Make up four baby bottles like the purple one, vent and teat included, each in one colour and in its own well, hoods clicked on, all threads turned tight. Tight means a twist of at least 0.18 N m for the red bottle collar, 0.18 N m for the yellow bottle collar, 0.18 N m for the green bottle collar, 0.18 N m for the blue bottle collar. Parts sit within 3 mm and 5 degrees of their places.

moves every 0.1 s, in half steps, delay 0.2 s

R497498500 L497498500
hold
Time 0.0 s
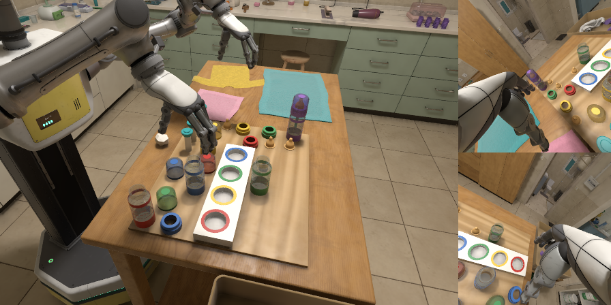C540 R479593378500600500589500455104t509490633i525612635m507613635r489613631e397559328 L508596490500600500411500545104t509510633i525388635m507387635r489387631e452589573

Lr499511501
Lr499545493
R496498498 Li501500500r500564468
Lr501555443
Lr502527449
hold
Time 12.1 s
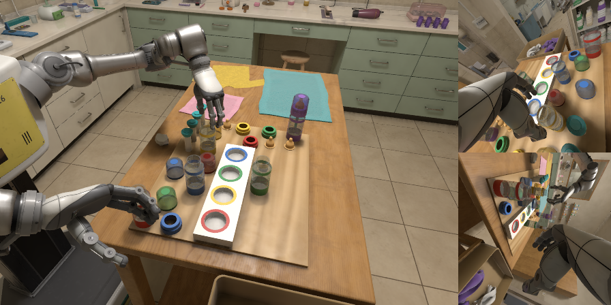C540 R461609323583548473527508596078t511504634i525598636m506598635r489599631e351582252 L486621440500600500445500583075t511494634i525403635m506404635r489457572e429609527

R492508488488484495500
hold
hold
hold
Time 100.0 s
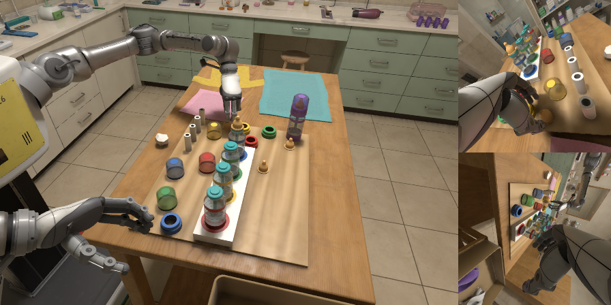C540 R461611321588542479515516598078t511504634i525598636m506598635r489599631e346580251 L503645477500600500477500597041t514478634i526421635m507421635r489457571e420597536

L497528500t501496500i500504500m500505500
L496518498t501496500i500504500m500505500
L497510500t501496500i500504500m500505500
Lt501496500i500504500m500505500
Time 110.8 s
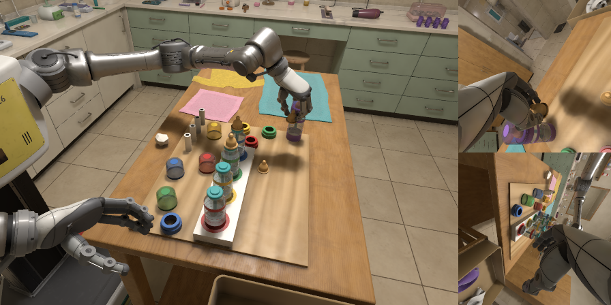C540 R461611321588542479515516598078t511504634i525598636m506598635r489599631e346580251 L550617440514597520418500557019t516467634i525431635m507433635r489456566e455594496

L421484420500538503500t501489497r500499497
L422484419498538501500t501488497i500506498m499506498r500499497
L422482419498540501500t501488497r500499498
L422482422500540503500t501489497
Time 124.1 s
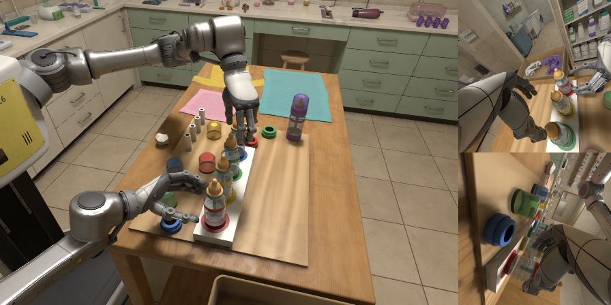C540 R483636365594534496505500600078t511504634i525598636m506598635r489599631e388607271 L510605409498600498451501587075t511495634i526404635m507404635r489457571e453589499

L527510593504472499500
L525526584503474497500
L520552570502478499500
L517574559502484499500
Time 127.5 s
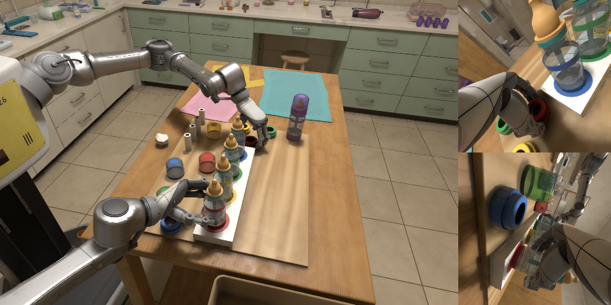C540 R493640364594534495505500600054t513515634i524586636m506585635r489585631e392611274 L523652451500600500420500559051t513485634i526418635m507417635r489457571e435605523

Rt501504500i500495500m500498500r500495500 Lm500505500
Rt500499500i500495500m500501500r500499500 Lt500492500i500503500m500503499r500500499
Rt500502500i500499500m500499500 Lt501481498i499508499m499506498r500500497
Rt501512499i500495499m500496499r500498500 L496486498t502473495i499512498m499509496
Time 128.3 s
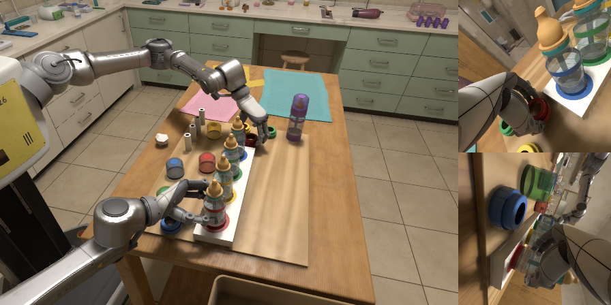C540 R493640364594534495505500600047t513518634i524581635m506582635r489581631e392611274 L523642449500600500418500558047t513482634i526419635m507420635r489457567e436602523

Rt502524496i499487498 L488396471500490500500t501476496r500499497
Rt502524496 L490396469500490500500t501476495r500499497
Rt502524496 L488398468501490502500t501476495r500499497
Rt502524495m500492498 L487400464500488500500t501476495
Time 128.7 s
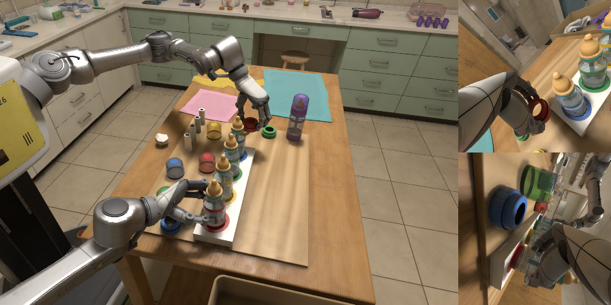C540 R493640365594534495505500600047t513518634i524581635m506581635r489581631e392611274 L521624444500600500415500553047t513483634i526420635m507420635r489456563e439594519

Rt502524495 L483404456500486500500t501476495r500499498
Rt502524495 L478422440500482500500t501476495e535466452
Rt502524495 L472454421502474499500t501476495r500498499
Rt501524495 L467480407502468499500t501476495
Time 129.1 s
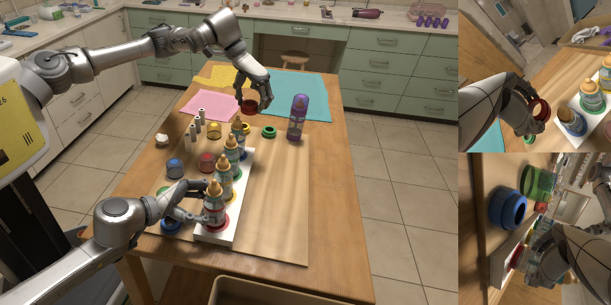C540 R493640365594534495505500600047t513518634i525581635m507582635r489581631e392611274 L517603432500600500409500541047t513483634i526419635m507420635r489455561e445587512

Rt501524495 L465494401500466500500t501476495
Rt501524495 L465498398500466500500t501476495
R497498500t501524495 L465498398500464500500t501476495
Rt501524495 L464498397500464500500t501476495e541492391
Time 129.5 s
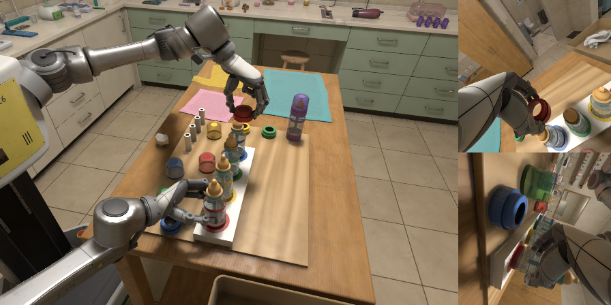C540 R493640364594534495505500600047t513518634i524581635m507582635r489581631e392611275 L511602414500600500402500519047t513483634i526419635m507420635r489453560e454586496

Rt501524495 L462498398500466500500t501476495e529464399
Rt501524495 L462498398500466500500t501476495e519438399
Rt501524495 L464496399500466500500t501476495e509424397
Rt501524495 L465496401500466500500t501476495e501422391
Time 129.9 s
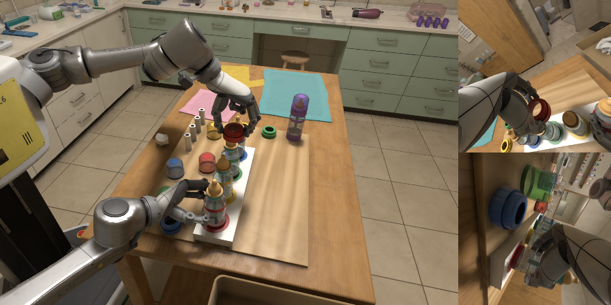C540 R493640364594534495505500600047t513518634i524581635m507582635r489581631e392611275 L504602392500600500400500493047t513483634i526419635m507420635r489453560e461579474

Rt501524495 L465498401500466500500t501476495e492424386
Rt501524495 L469506408500468500500t501476495e484432390
Rt501524495 L472522424499472498500t501476495e483454407
Rt501524495 L480538449499480498500t501476495e485472434
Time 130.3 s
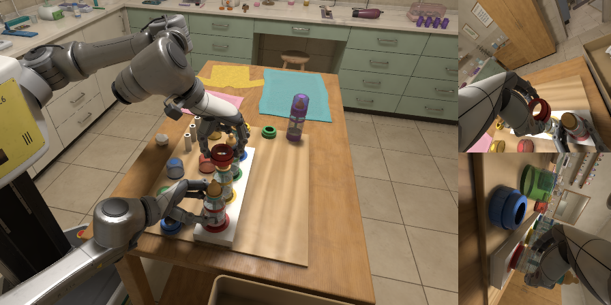C540 R493640364594534495505500600047t513518634i524581635m507582635r489581631e392611275 L497603371500600501405500468047t513483634i526419635m507420635r489453560e459562451

Rt501524495 L490548477t501476495e491486465
Rt501524495 L497540497t501476495e497494490
Rt501524495 L498520504t501476495
Rt501524495 Lt501476495
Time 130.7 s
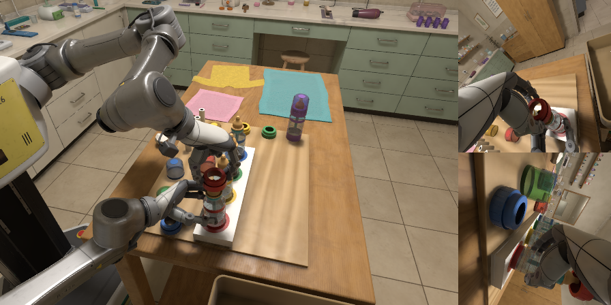C540 R493640364594534495505500600047t513518634i524581635m507582635r489581631e392611275 L495612364500600501408500460047t513483634i526419635m507420635r489453560e457557442

Rt501524495 Lt501476495
Rt501524495m500492499 Lt501476495
Rt501524495 Lt501476495
Rt501524495 Lt501476495
R498498504t501524495 L498498504t501476495
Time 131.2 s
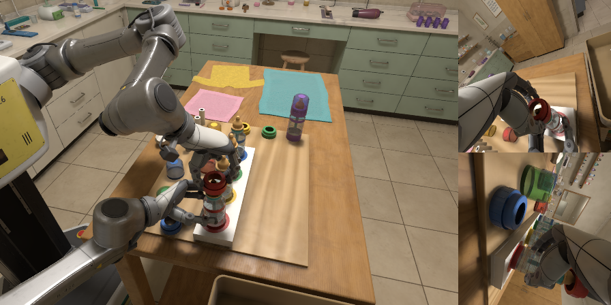C540 R493640364594534495505500600047t513518634i524581635m507582636r489581631e392611274 L495613364500600500408500460047t513483634i526419635m507420635r489453560e457557443

Rt501524495 L500500506t501476495
R500498503t501524495 Lt501476495
Rt501524495 Lt501476495
Rt501524495 Lt501476495
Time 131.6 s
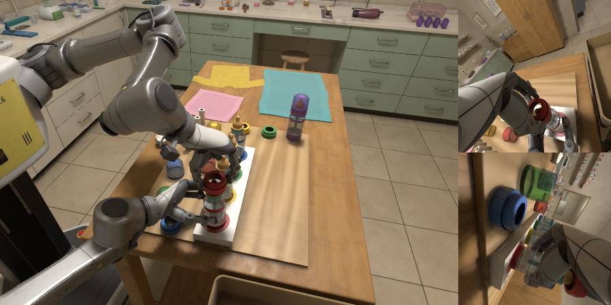C540 R494640364594534495505500600047t513518634i525581635m507581636r489581631e392611275 L495613364500600500408500460047t513483634i526419635m507420635r489453560e457557443

Rt501524495 Lt501476495
Rt501524495 L497502503t501476495
Rt501524495 L497508503t501476495
Rt501524495 L497516503t501476495
Rt501524495 L498522501t501476495
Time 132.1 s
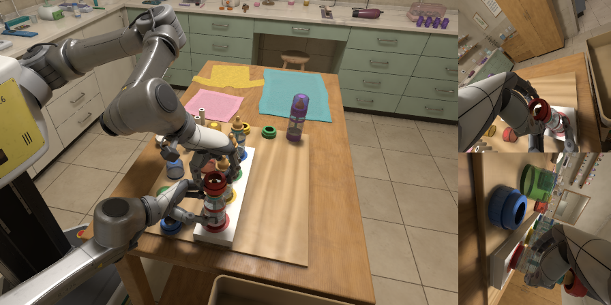C540 R494640365594534495505500600047t513518634i525581635m507581636r489581631e392611275 L495614365500600500408500460047t513483634i526419635m507420635r489453560e457558443

Rt501524495 L498524501t501476495
Rt501524495 L498522501t500476495
Rt501524495 L496516501t500476495
Rt501524495 L496512501t500476495
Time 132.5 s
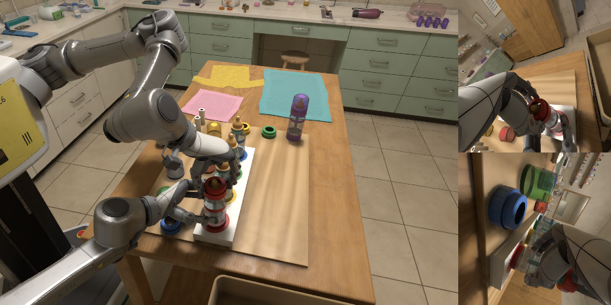C540 R494640365594534495505500600047t513518634i525581635m507581636r489581631e392611275 L495619365500600500408500460047t513483634i526419635m507420635r489453560e458561443

Rt501524495 L497508503t500476495
Rt501524495 L498504501t500476495
Rt501524495 Lt500476495m500511497
Rt501524495 Lt500476495
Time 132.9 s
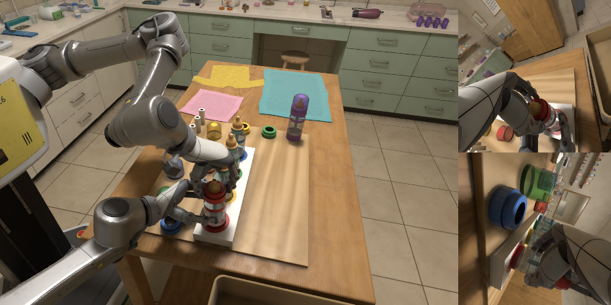C540 R494640365594534495505500600047t513518634i525581635m507581636r489581631e392611275 L495621365500600500408500460047t513483634i526419635m507420635r489453560e459562443

Rt501524495 Lt500476495
Rt501524495 Lt500476495
Rt501524495 L498498501500502500500t500477495
Rt501524495 L498498501500534500500t500478496i498512498m499510498e504500529
Rt501524495 L500500503498574501500t500479496i498511498
Rt501524495 L498498504498598501500t500480496m500509497
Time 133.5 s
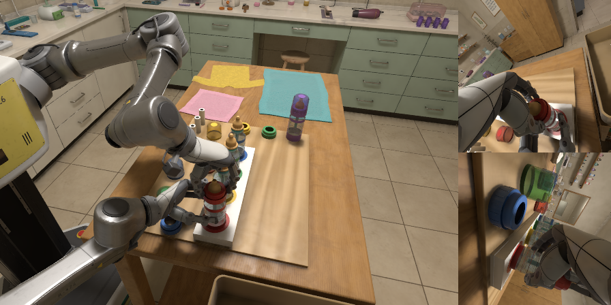C540 R494640364594534496505500600047t513518634i524581635m507581636r489581631e392611275 L495621364500600501405500469047t513483634i526419635m507420636r489453560e459562446

Rt501524495 L498498504498604501500t500480496i499511498m500509497e503518592
Rt500524495m499492498 L498498501497604500500t500481496
Rt500524495 L497498500497604500500t500481497i499510498m500509498
Rt500524495 L498498501498604501500t499481497e497516555
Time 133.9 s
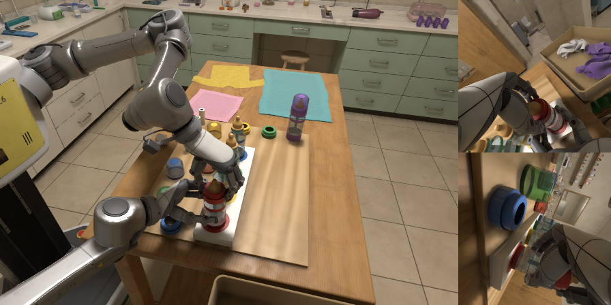C540 R493640365594534495505500600047t513518634i525581635m506581636r489581631e392611275 L495622364500600501409499541047t513483634i526419635m507420635r489453560e460565464

Rt500524495 L498498501498604501500t499481497
Rt500524495 L498498501498602501500t499481497
Rt500524495 L498498501498600501500t499481497
Rt500524495 L498498501498600501500t499482497
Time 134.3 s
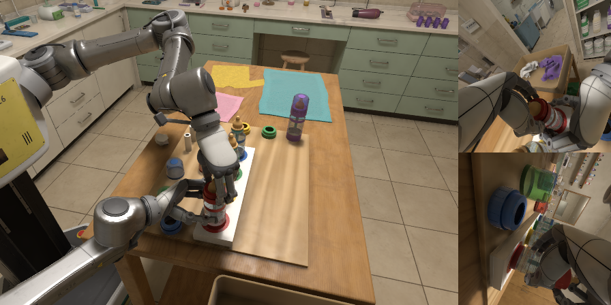C540 R493640365594534495505500600047t513518634i524581635m506582636r489581631e392611275 L495622364500600501462499592047t513483634i526419635m507420636r489453560e459568472

Rt500524495 L497498500498602501500t499482497
R497498500t500524495 L497498500500604503500t499482497
Rt500524495 L496498501501606502500t499482497
Rt500524495 L494498500501606502500t499482497e499520369
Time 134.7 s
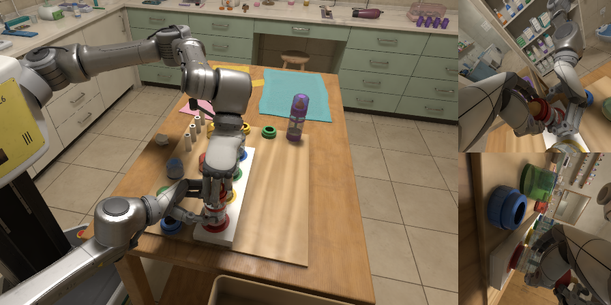C540 R494640365594534495505501600047t513518634i524581635m506582636r489582631e392610275 L495622364501600500535500594047t513482634i526419635m507420636r489453560e462577462

Rt500524495 L494498500501602502500t499482497
Rt500524495 L496498501501574502500t499482497
Rt500524495 L494498502503534500500t499482497
Rt500524495 Lt499482497
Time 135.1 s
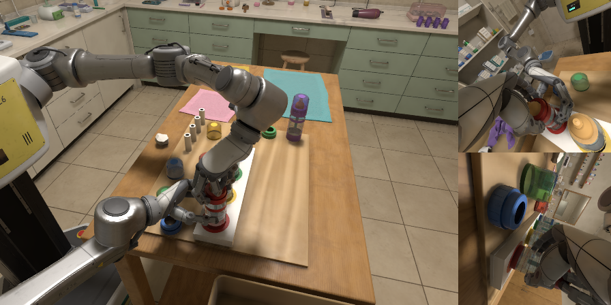C540 R494640364594534495505500600047t513518634i524581635m506582636r489581631e392611275 L495622364500600499586501551047t513482634i526419635m507420636r489453560e462580438

Rt500524495 Lt499482497
Rt500524495 L497498503500500500500t499484498i499509499m500508498
Rt500524495 Lt499493499i499504499m500504499
Rt500524495 L498498501500498500500t500501500i500499500m500499500
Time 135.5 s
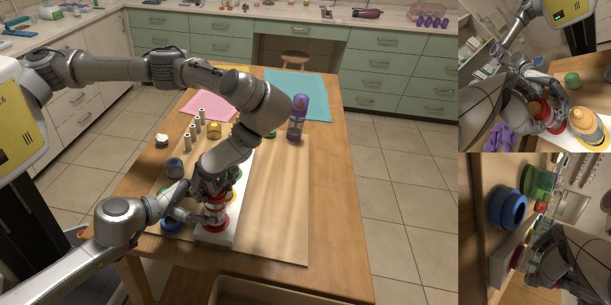C540 R494640365594534495505500600047t513518634i524581635m506582636r489581631e392611275 L495622364500600500588501548047t513483634i526419635m507420636r489453560e461580436

Rt499524495
Rt499524495 L497498503i500499500
Rt499524495 Lt500501500m500499500
Rt499524495 L497498503500498500500t500502500i500498500m500498500
Rt499524495 Lt499505500i500495500m500494500r500501502
Rt499524495 L497498503500498500500t500503500i500495500m500493499r500502505
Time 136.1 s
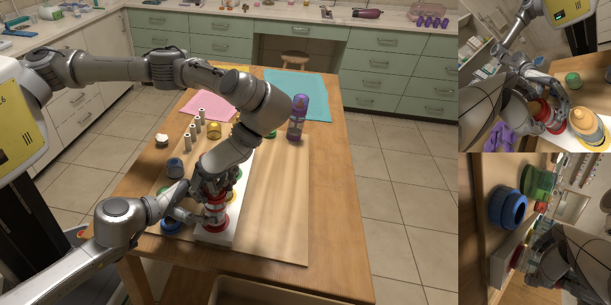C540 R494640365594534495505500600047t513518634i524581635m506582636r489581631e392611275 L495622364499600500587501549052t513484634i526417635m507417636r489453560e461580437

Rt499524495 L498498501500468497500t500501500i500497500m500496499r500503507e506498537
Rt499524495 L498498501500426497500t500499500m499500500r500502507
Rt499524495 L497496505500398500500r500501506e506492624
Rt499524495 L497498505497392500500t500499500
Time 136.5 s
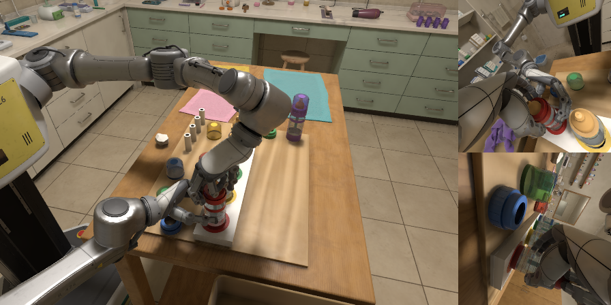C540 R494640364594534496505500600047t513518634i524581635m506582636r489581631e392611275 L495622364501600501578499563060t512488634i526412635m507411635r489456566e463579447

Rt499524495 L497498503497392500500e488464603
Rt499524495 L498498501497394500500r500500501
Rt499524495 L497496500496398498500
Rt499524495m501492498 L497496500496402498500
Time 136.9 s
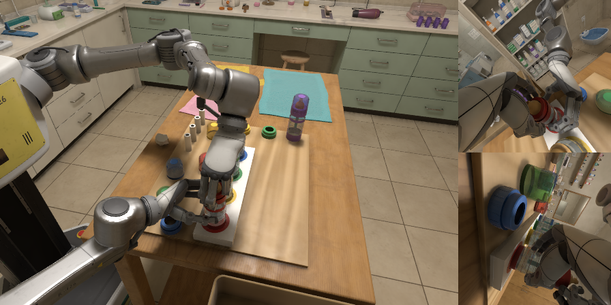C540 R494640365594534495505500600047t513518634i524581635m506582636r489581631e392611275 L495622364500600502501498600058t512487634i526412635m506412636r489457571e461572468

Rt499524495 L496498501497404500500
Rt499524495 L496498501499398498500
Rt498524495 L497498500500394497500
Rt498524495 L497498500500392497500e504482434
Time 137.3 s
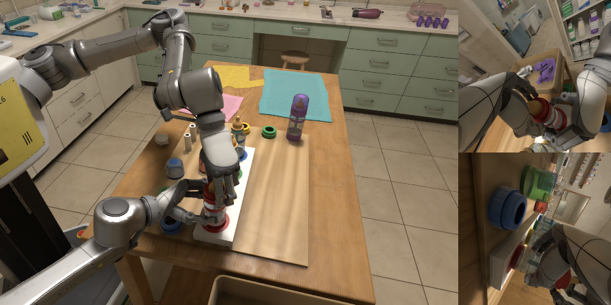C540 R494640365594534495505500600047t513518634i525581635m507582636r489581631e392611275 L495622365499600501441499581058t512487634i526412635m506412636r489457571e458564471

Rt498524495 L497498500500390497500
Rt498524495 L497496500500390497500e499482401
Rt498524495 L497498500502390499500
Rt498524495 L497496500502390499500e490492387
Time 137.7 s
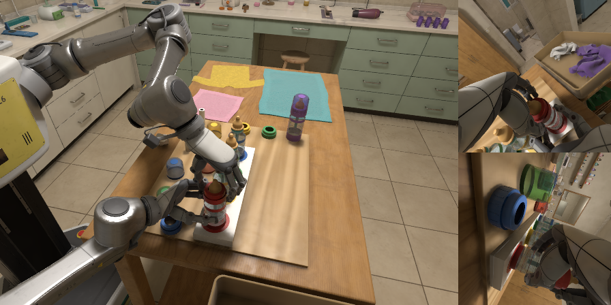C540 R494640365594534495505500600047t513518634i525581635m507582636r489581631e392611275 L495622365499600499401499514058t512487634i526412635m506412636r489457571e459560456

Rt498524495 L496498501504392499500e483494385
Rt498524495 L496498501504392499500e467472378
Rt498524495 L494498500503402500500e454458382
Rt498524495 L496492498502428499500e457466407
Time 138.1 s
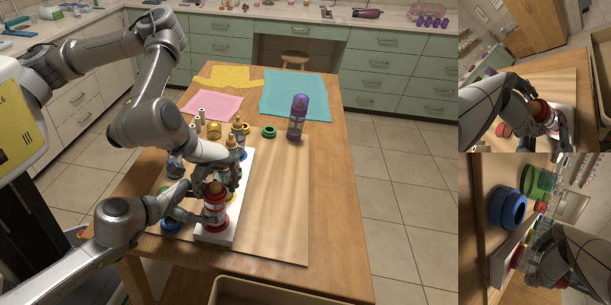C540 R494640365594534495505500600047t513518634i525581635m507582636r489581631e392611275 L495622365499600499421499439058t512487634i526412635m506412636r489457571e455556433

Rt498524495 L497494500502456499500e472488440
Rt498524495m499492498 L497496503502480499500
Rt498524495
Rt498524495
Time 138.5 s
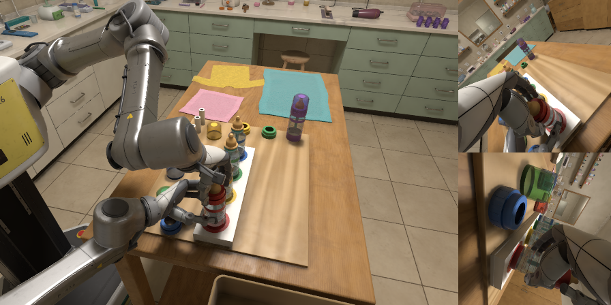C540 R493640364594534495505500600047t513518634i525581635m507582636r489581631e392611275 L495622364500600499457499410058t512487634i526412635m506412636r489457571e448551421

Rt498524495
Rt498524495 L498498501t500497500i500503500m500503500
Rt498524495 L498498501500502500500t501495500i500505500m500506500e497500490
Rt498524495 L500500503i500505500e494494490
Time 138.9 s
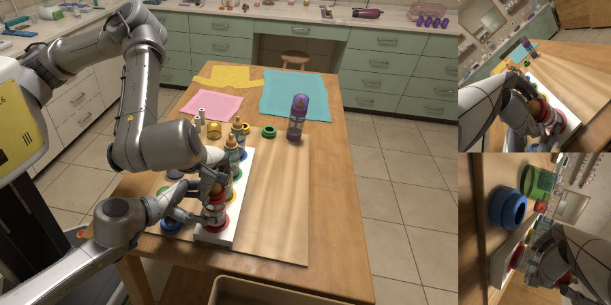C540 R493640364594534495505500600047t513518634i524581635m506582636r489581631e392611275 L495622364500600500457500410058t513486634i526412635m506413636r489457571e448551421

Rt498524495 L498498504500502500500t501496500i500505500m500506500e494494490
Rt498524495 L497498503500518500500t500501500i500505500m500501500e495490504
Rt498524495 L500498503500556500500i500505500
Rt498524495 L500498503500586500500t500495500i499502500m500503499
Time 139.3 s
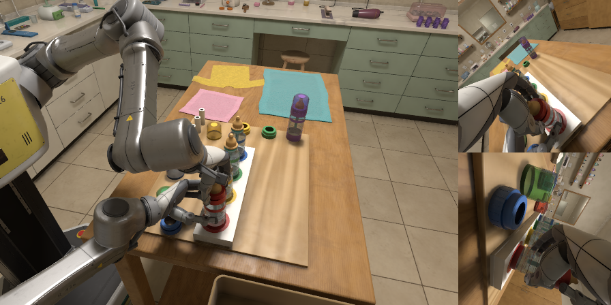C540 R493640364594534495505500600047t513518634i524581635m506582636r489581631e392611275 L495622364500600500452500412050t513484634i526418635m506418636r489457571e447548420

Rt498524495 L498498504498598501500t501486498i499503499m500507498r500500497
R498498504500500500500t498524495 L497498503497602500500t502479497i499506499m500509497
Rt498524495 L497500503497602500500t501481497r500500497
R498498501t498524495 L497498503498602501500t501482497i499509499m500510498r500500497
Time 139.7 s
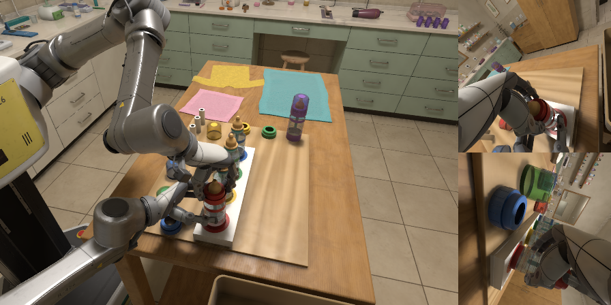C540 R493640365594534495505500600047t513518634i524581635m506581636r489581631e392611275 L495622364500600501407500462048t513482634i525418635m506419635r489457569e450544438

Rt498524495 L498498504498602501500t501482497r500500497e517522599
Rt498524495 L498498504497602500500t501482497r500500497
Rt498524495 L498500504497602500500t501482497m500510497r500500497e508526580
Rt498524495 L500500503498600501500t501482497r500499497
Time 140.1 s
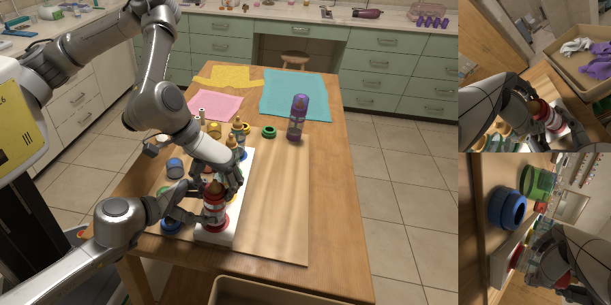C540 R493640365594534496505500600047t513518634i524581635m506582636r489581631e392611275 L495622364500600501407500536047t513482634i525419635m506419636r489457566e453547459

Rt498524495 L500498503498592501500t501482497r500499497
Rt498524495 L500498503497586503500t501482497
Rt497524495 L500498500498584501500t501482497r500499498e519552513
Rt497524495 L500498500498582501500t501482497e534594505
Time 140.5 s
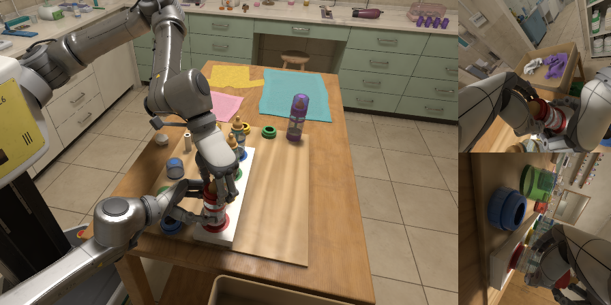C540 R493640365594534495505500600047t513518634i525581635m506582636r489581631e392611275 L495622364500600501451499587047t513482634i525419636m506419635r489456562e454551469

Rt497524495 L500500503498584501500t501482497r500499499e539612487
Rt497524495 L500500503500592503500t501482497r499498499
Rt497524495 L498498501500600503500t501482497
Rt497524495 L497500500500602503500t500482497
